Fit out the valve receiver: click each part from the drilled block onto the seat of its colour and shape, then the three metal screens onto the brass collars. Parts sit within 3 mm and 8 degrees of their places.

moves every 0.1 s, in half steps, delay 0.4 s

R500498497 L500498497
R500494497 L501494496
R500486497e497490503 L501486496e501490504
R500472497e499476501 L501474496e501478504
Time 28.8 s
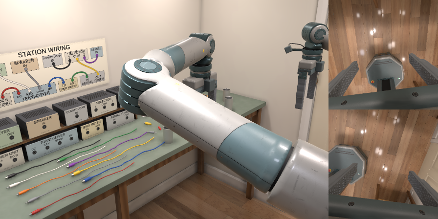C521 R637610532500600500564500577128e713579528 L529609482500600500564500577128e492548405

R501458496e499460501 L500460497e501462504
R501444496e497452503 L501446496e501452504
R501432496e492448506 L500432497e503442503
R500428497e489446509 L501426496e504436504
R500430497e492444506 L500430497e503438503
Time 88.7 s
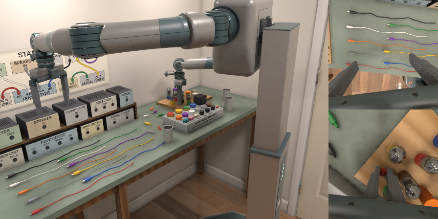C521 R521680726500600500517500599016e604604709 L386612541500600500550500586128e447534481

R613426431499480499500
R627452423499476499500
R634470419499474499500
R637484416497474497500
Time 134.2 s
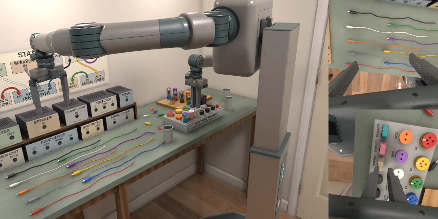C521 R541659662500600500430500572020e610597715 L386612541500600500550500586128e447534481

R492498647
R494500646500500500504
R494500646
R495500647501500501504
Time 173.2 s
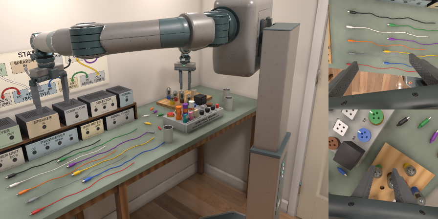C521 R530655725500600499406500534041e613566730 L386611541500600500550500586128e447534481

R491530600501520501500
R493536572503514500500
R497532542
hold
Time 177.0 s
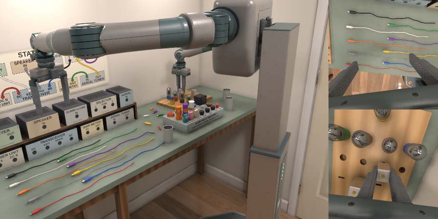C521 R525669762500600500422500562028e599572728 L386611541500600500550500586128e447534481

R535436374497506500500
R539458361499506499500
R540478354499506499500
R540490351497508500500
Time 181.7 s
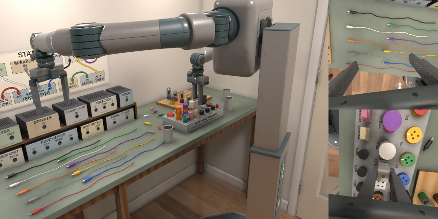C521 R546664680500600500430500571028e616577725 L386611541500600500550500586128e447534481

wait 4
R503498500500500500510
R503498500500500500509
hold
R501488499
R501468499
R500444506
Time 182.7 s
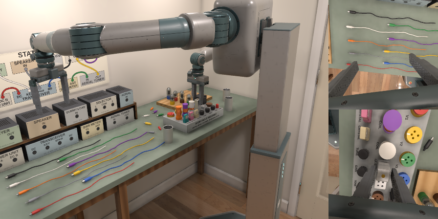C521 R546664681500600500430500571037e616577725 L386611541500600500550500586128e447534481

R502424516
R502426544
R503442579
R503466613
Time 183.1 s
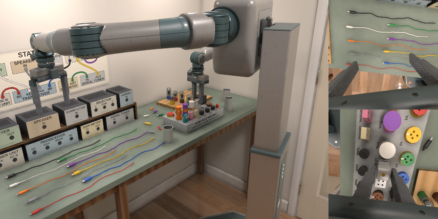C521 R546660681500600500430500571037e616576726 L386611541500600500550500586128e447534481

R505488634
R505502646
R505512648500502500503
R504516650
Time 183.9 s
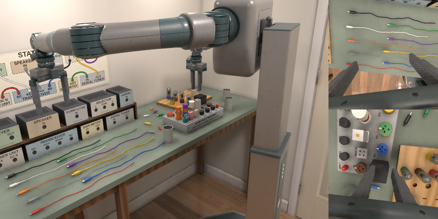C521 R547651710501600500430501571040e626562729 L386611541500600500550500586128e447534481

R505518648
R505522643e465510504
R504526633
R503534607
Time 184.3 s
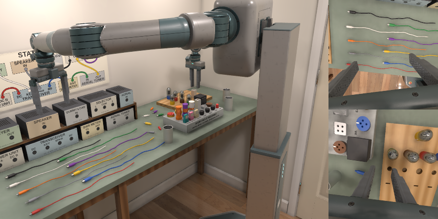C521 R547655734501600499430501571040e628560729 L386611541500600500550500586128e447534481

R503540576
R503534545
R502522521
hold
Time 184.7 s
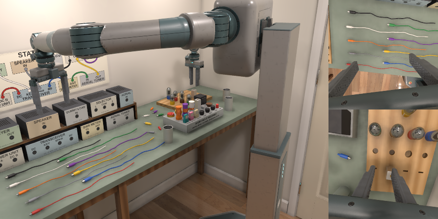C521 R547659758500600499430501571040e622562730 L386611541500600500550500586128e447534481

hold
R501500499
hold
hold
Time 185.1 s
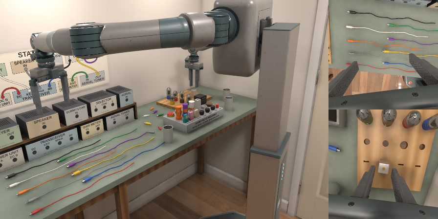C521 R548664764500600500430500571040e619564730 L386611541500600500550500586128e447534481

R501508499
R501520499
R501538499500502500500
R501552499
R501556499
R501550499
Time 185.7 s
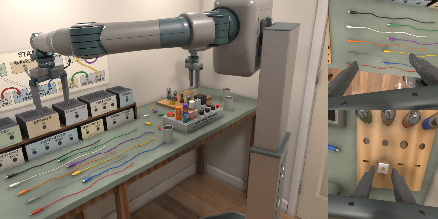C521 R548665764500600500430500571040e619565729 L386611541500600500550500586128e447534481

R501534499
R503520497
hold
hold
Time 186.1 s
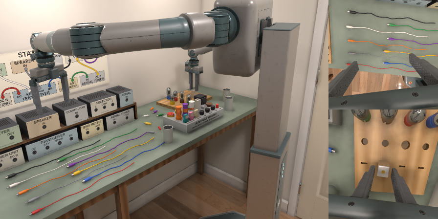C521 R547672764500600500431500572040e616569728 L386611541500600500550500586128e447534481

hold
R500498500500502500460
hold
hold
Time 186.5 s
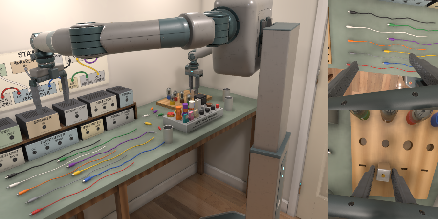C521 R548676764500600500431500572040e616571728 L386611541500600500550500586128e447534481

hold
hold
R501486499
R501468499
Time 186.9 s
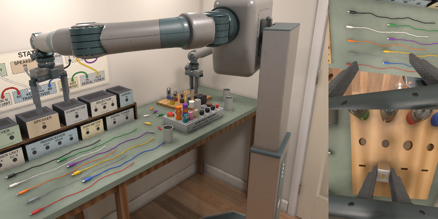C521 R548676764500600500431500573028e615571728 L386611541500600500550500586128e447534481

R501438493
R504412484
R508396463
R510390436
R511398407500498500500
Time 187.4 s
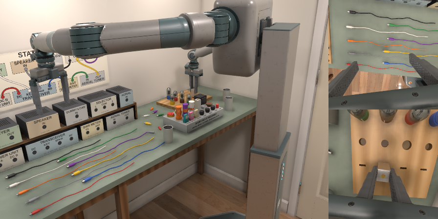C521 R547674764500600500431500573028e616570728 L386611541500600500550500586128e447534481

R515414383
R519432367e545458500
R520448357
R520460351
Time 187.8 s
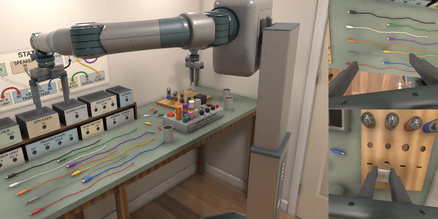C521 R548657756500600501431499573028e625561730 L386611541500600500550500586128e447534481

R520470349
R520478346
R520484346497498500500
R520494346
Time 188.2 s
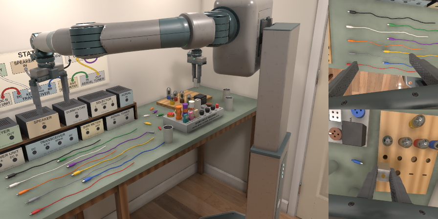C521 R550648738500600501431499572028e631556729 L386611541500600500550500586128e447534481

R522504347
R519524361
R515546383
R512562416
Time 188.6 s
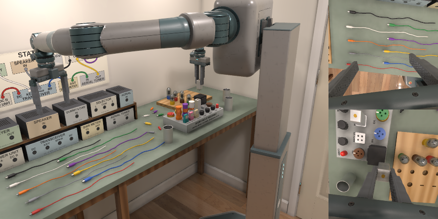C521 R553645712500600501430499572028e634555729 L386611541500600500550500586128e447534481

R508566449
R506552477
R503532491
hold
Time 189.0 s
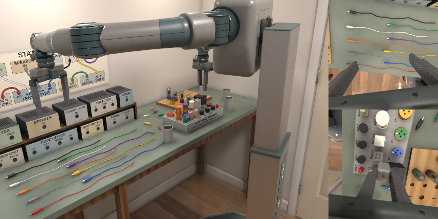C521 R556650693500600500430500571028e630562728 L386611541500600500550500586128e447534481

hold
hold
R501500499
R501508499
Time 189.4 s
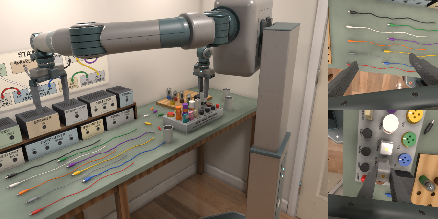C521 R556657690500600500430500571028e629566727 L386611541500600500550500586128e447534481

R503518500
R503522500
R503522500
R501522499
R501524499e489508500
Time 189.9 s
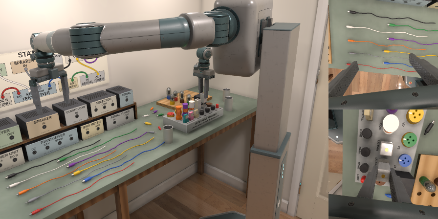C521 R556658690500600500430500571028e629567727 L386611541500600500550500586128e447534481

R501526499
R503528500
R503528500
R503532500
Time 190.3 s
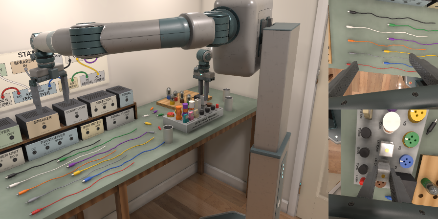C521 R556662690500600500430500571028e628568727 L386611541500600500550500586128e447534481

hold
hold
hold
hold
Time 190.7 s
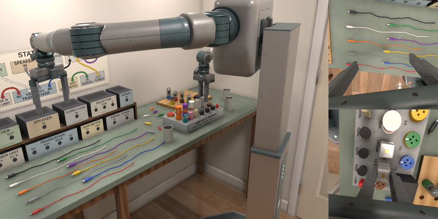C521 R556664690500600500430500571028e628569727 L386611541500600500550500586128e447534481

hold
R503514500
R503498500
R501496499
hold
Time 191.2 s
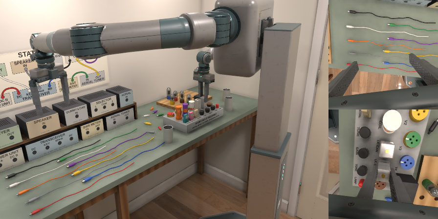C521 R556664690500600500430500571028e627569727 L386612540500600500550500586128e446535482

hold
hold
R501496499
hold
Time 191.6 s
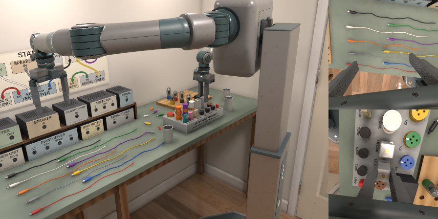C521 R556664690500600500430500571028e628569727 L386612541500600500550500586128e446535481

R501496499500500500510
R501496499500500500509
R503494500
R503480500
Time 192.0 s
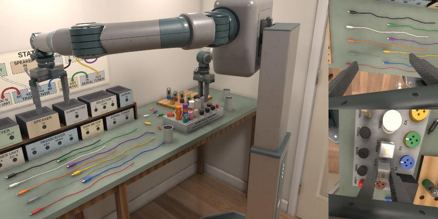C521 R556664690500600500430500571028e628569727 L386611541500600500550500586128e447535481

R503462500
R497440506500498500500
R489426517500494500500
R469430543500486500500
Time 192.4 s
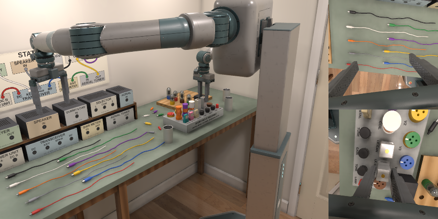C521 R556663690500600500430500571037e628568727 L386611541500600500550500586128e447534481

R451446570500476500500
R437470592500466500500
R428488604500460500503
R428502606500454500500
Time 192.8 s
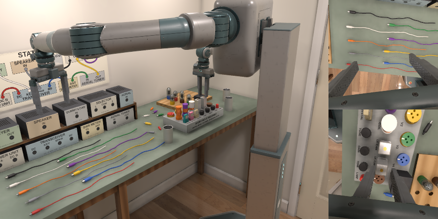C521 R555654692500600500429500570037e629565728 L386611541500600500550500586128e447534481

R428506604500452500504
R431510601500450500500
R433510597501450501505
R433510597501450501500
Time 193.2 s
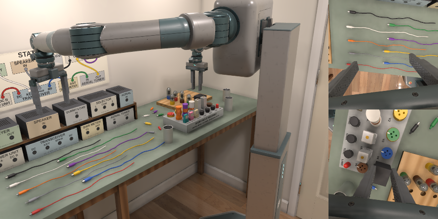C521 R544650708501600500416500554037e624562730 L386611541500600500550500586128e447535481

R431510598501450501500e432508503
R428512604501452501500
R426514607501452501500
R428520604501458501500
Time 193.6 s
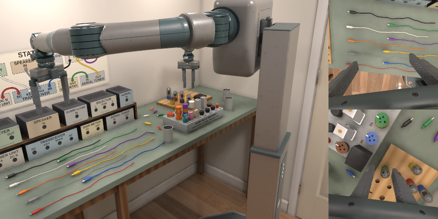C521 R533652723501600499405501530042e615564730 L386611541500600500550500586128e447534481

R435526594501464501500
R451534572501474501500
R468536550503482503500
R483528528
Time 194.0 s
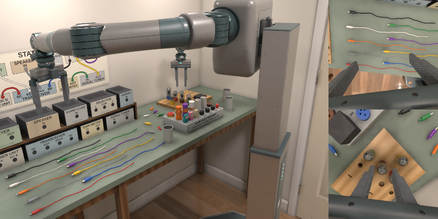C521 R523654737501600499400501508042e607565730 L386611541500600500550500586128e447535481

hold
R499506504
hold
hold
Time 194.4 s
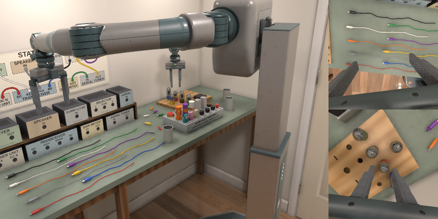C521 R515659749500600499400500493042e596568729 L386612541500600500550500586128e447535481

hold
R501518499
R501538499
R503562497
R503574497
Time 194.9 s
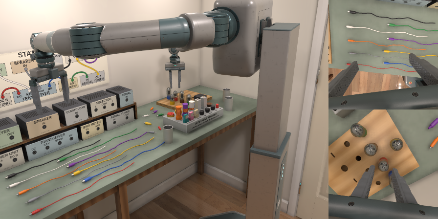C521 R514660750500600500400500492042e594569728 L386611541500600500550500586128e447535481

R500572497500500500500
R500560497
R501540499
hold
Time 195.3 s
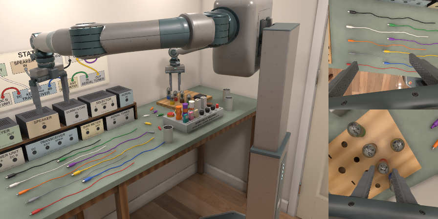C521 R514668750500600500400500492042e592573727 L386611541500600500550500586128e447535481

hold
hold
hold
R503498500500500500460
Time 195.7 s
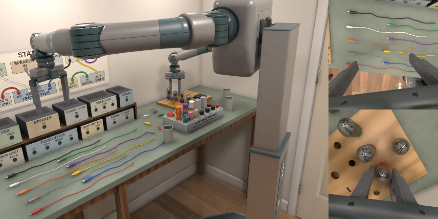C521 R514676749500600500400500492042e590577725 L386612541500600500550500586128e447535481

R503498500500500500460
R503498500500500500460
hold
R501496499
R501480499
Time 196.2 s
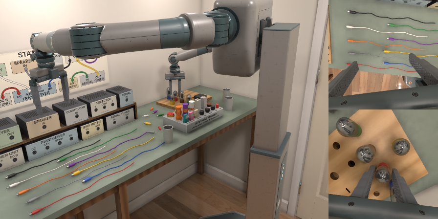C521 R514676749500600500400500492032e590577725 L386611541500600500550500586128e447535481

R501460499
R501430499e507464516
R501408496
R501388482500508500500
R500382460500520500500
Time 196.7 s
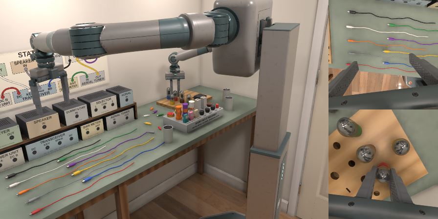C521 R514675750500600500400500492032e591576725 L386611541500600500550500586128e447535481

R494392424499542499500
R491414390499562499500
R489442366499582499500
R486466354499596499500
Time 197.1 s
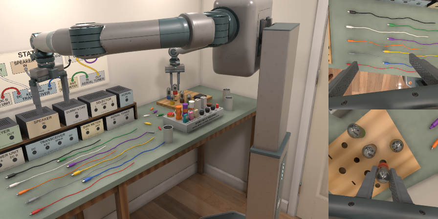C521 R514659747500600501400500496032e595569729 L386611541500600500550500586128e447534481

R488486353499606501500
R488500353499610501500
R489508357499614501500
R488512356497616500500
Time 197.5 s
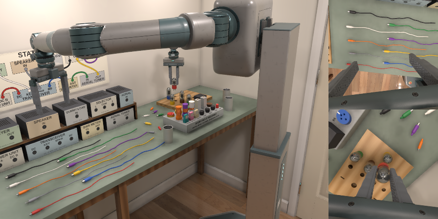C521 R512648729500600501406500533031e597567729 L386611541500600500550500586128e447534481

R488516356499618499500
R488516353499618499500
R486518349500616500500
R488518347500612500500
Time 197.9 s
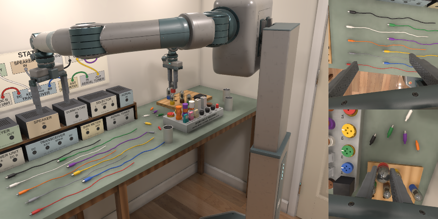C521 R510649707500600500441499581031e593574726 L386611541500600500550500586128e447534481

R486518354499598501500
R489520369499580501500
R492524397499558501500
R495528425500540500500
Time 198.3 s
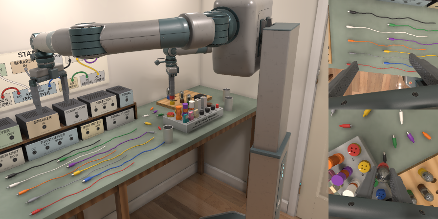C521 R507652684500600501499499600031e584585720 L386612541500600500550500586128e447534481

R498524456
hold
R503506491499504501500
hold
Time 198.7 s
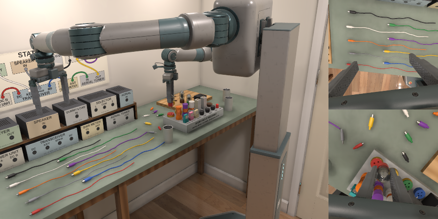C521 R506655667500600500533500594031e578594713 L386612541500600500550500586128e447534481

hold
hold
hold
hold
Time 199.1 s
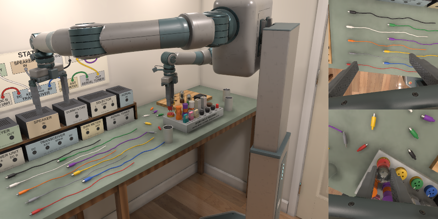C521 R505658663500600500540500592032e576598709 L386612541500600500550500586128e447534481

hold
R503498503
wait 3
R504508501
R504518501
R504524501
R503524500500498500500
R503522500
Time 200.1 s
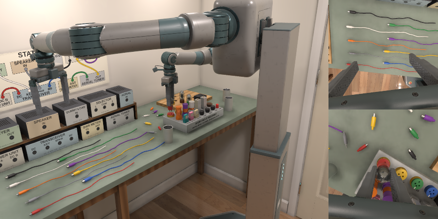C521 R505658663500600500540500592032e577598710 L386612541500600500550500586128e447534481

R503524500
R503526500
R503528500
R503528500
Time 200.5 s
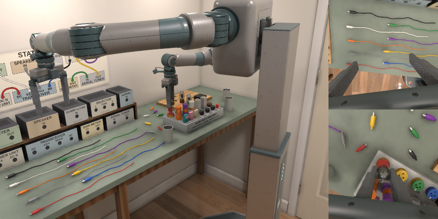C521 R505661664500600500539500592032e578599709 L386612541500600500550500586128e447534481

R503532500
R504534501
hold
R504532501
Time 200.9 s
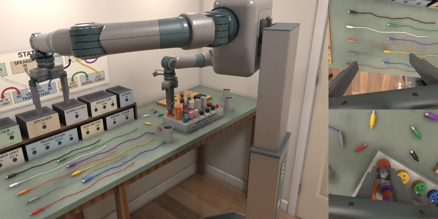C521 R505664664500600500539500592031e578600708 L386611541500600500550500586128e447534481

hold
hold
R504514501
R504500501
